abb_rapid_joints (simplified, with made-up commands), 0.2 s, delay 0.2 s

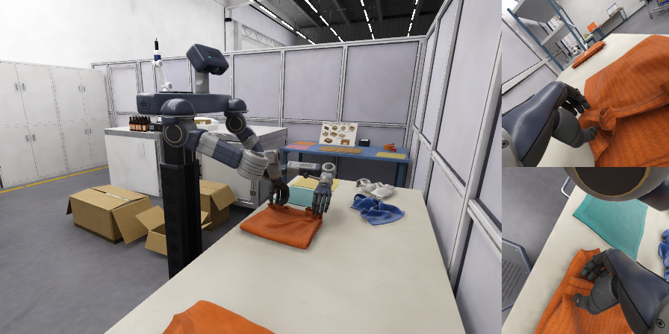R joints -13 69 -94 80 60 -69 19, 323 159 847, 0 -38 -93, 22 90 -37, 34, tips 15 22 124, 21 71 125, 4 72 125, -12 71 122, -27 74 109. L joints 25 39 -22 52 74 -95 -91, 529 141 851, -1 -41 -91, -7 91 -41, 34, tips 15 -22 124, 21 -71 125, 4 -71 125, -13 -72 122, -28 -73 109. Torso joints 600. Base. Camera 765 -983 1346, -43 86 -25, 89 45 1
T_ROB_R: MoveAbsJ [-13.3,69.2,-94.3,80.2,60.5,-69.4,19.0], v10, fine, tool0;
T_ROB_R: g_MoveTo 34.4;
T_ROB_R: Set_thumb [15.3,22.0,124.2];
T_ROB_R: Set_index [21.2,71.2,125.2];
T_ROB_R: Set_middle [4.2,71.6,125.4];
T_ROB_R: Set_ring [-12.4,71.1,121.6];
T_ROB_R: Set_little [-27.5,73.7,108.8];
T_ROB_L: MoveAbsJ [25.0,39.4,-21.7,52.5,74.5,-94.5,-90.6], v10, fine, tool0;
T_ROB_L: g_MoveTo 34.3;
T_ROB_L: Set_thumb [15.0,-22.0,124.1];
T_ROB_L: Set_index [20.8,-71.2,125.1];
T_ROB_L: Set_middle [3.6,-71.4,125.4];
T_ROB_L: Set_ring [-12.6,-71.7,122.0];
T_ROB_L: Set_little [-27.9,-73.0,109.1];
Set_torso [599.7];
Set_base [0.0,0.0,0.0];

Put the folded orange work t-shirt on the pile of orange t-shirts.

T_ROB_R: MoveAbsJ [-4.4,65.2,-96.0,87.6,54.0,-58.4,20.4], v200, fine, tool0;
T_ROB_R: g_MoveTo 34.2;
T_ROB_R: Set_thumb [15.3,22.1,124.2];
T_ROB_R: Set_index [21.3,71.0,125.1];
T_ROB_R: Set_middle [4.2,70.6,125.4];
T_ROB_R: Set_ring [-12.3,71.2,121.6];
T_ROB_R: Set_little [-27.4,73.8,108.7];
T_ROB_L: MoveAbsJ [24.9,39.7,-26.0,60.1,65.5,-93.3,-83.1], v200, fine, tool0;
T_ROB_L: g_MoveTo 34.1;
T_ROB_L: Set_thumb [15.0,-22.1,124.0];
T_ROB_L: Set_index [20.8,-71.0,125.1];
T_ROB_L: Set_middle [3.6,-71.3,125.5];
T_ROB_L: Set_ring [-13.0,-71.0,121.8];
T_ROB_L: Set_little [-27.8,-73.2,109.0];
